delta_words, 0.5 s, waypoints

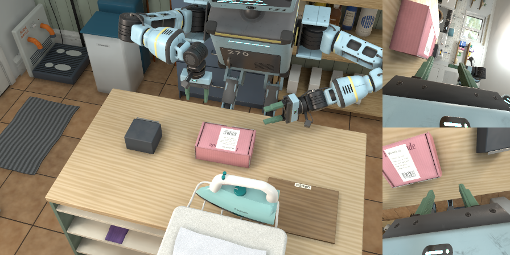R -22 1162 1248, 0 100 -1, -97 0 25, 60. L 246 1206 1185, -96 7 -27, -6 -100 -2, 60. Base. Camera 1363, -3 73 68, 100 4 0

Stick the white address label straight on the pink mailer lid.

done
